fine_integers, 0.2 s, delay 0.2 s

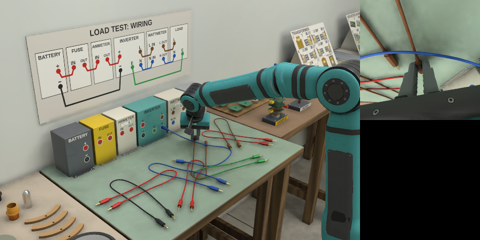R 671 -281 29, 15 -39 -91, 93 36 0, 11. Camera 106 1005 742, 40 -82 -42, -90 -44 0
67139,-28126,2879,15642,22818,-3388,1071

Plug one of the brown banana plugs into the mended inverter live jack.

71183,-27175,9457,10346,25242,-2322,0
